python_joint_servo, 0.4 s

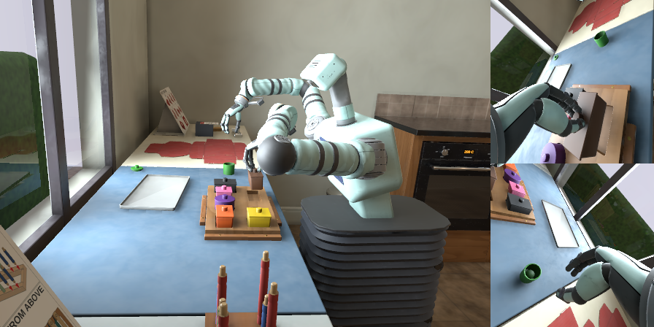R joints 60 124 -32 118 141 -58 8, 477 -348 973, 0 0 -100, 87 50 0, 32, tips 13 17 105, 20 61 106, 6 62 105. L joints 104 54 -55 137 107 -106 105, 412 26 917, -3 3 -100, -82 57 4, 10, tips 13 -27 104, 20 -49 105, 6 -51 105. Torso joints 105. Base. Camera 549 1181 1247, -9 -96 -26, -100 8 5
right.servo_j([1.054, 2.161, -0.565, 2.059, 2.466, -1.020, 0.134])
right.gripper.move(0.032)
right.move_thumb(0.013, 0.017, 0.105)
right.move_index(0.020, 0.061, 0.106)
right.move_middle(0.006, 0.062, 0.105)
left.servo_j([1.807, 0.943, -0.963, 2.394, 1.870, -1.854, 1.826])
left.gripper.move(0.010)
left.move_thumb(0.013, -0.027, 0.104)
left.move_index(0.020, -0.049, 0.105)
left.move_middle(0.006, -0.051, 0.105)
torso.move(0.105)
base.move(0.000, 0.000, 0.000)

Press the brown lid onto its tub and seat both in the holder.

right.servo_j([1.055, 2.163, -0.567, 2.060, 2.468, -1.019, 0.132])
right.move_middle(0.006, 0.061, 0.105)
left.servo_j([1.736, 0.910, -1.020, 2.383, 1.790, -1.841, 1.801])
left.gripper.move(0.000)
left.move_thumb(0.013, -0.030, 0.104)
left.move_index(0.020, -0.047, 0.105)
left.move_middle(0.006, -0.050, 0.105)
